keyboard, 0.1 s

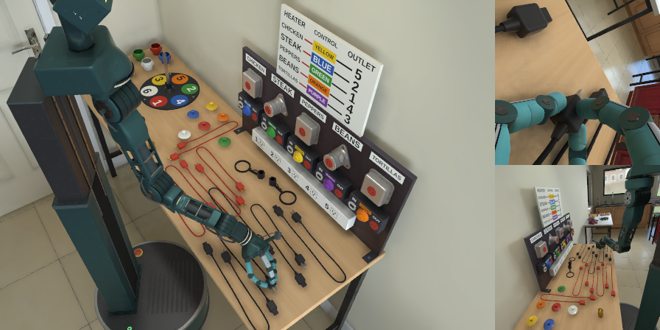R 91 1269 656, 47 54 -70, -57 -43 -70, 18, tips 0 -21 152, 7 4 151, -20 11 152. Base. Camera 1308, 1 73 68, 100 -1 0

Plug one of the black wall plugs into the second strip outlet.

> r1 x15 thumb 0 1 0 index -1 0 -1 middle 1 -1 -1
